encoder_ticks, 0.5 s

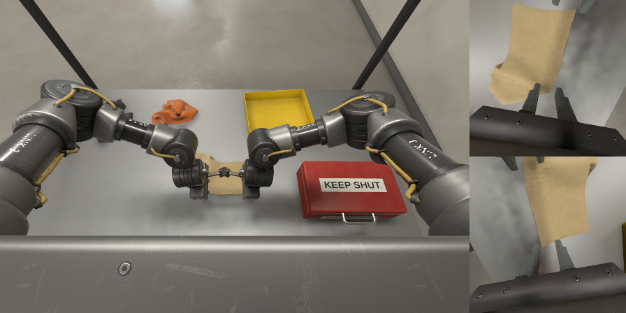R joints 65 8 -111 100 -63 -40 87, 393 -41 79, 20 9 -98, 98 1 20, 30. L joints 69 16 -119 106 -54 -40 84, 393 103 78, 20 -9 -98, -98 -1 -20, 30. Torso joints 924. Base. Head 0 61. Camera 115 0 801, 48 0 -87, 0 -100 0
2783,2142,781,3186,1335,1590,3032,30,2831,2228,694,3259,1429,1592,3008,30,924,0,0,2048,2049,2742

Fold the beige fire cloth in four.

2844,2240,825,3208,1334,1733,2960,30,2877,2195,727,3176,1396,1756,2993,34,924,0,0,2048,2048,2742
